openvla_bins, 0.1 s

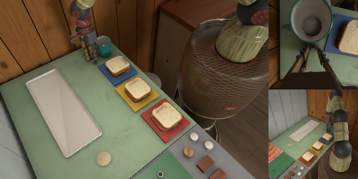R -227 -172 1023, 0 60 80, 77 51 -38, 33. Base. Camera 759, 0 -59 -80

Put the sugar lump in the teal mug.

129 130 131 128 128 128 29 128 128 128
